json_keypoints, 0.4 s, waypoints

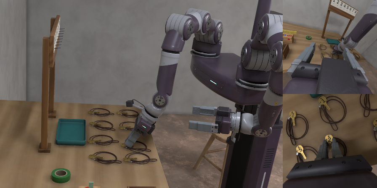R 451 22 19, 44 -17 -88, -37 -93 -1, 17. L 304 238 218, 84 -53 -7, -52 -84 13, 94. Camera 953 1383 774, -34 -87 -35, -94 33 10
{"right": {"points": [398.0, 42.3, 124.9, 458.0, 39.6, 19.4, 444.3, 5.3, 19.0]}, "left": {"points": [203.0, 302.5, 226.2, 274.2, 190.3, 225.2, 333.9, 286.3, 210.4]}}

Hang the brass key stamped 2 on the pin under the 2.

{"right": {"points": [398.1, 42.1, 123.3, 456.7, 36.2, 17.7, 445.7, 8.4, 17.4]}, "left": {"points": [203.4, 302.5, 226.1, 274.6, 190.4, 225.1, 334.3, 286.4, 210.3]}}
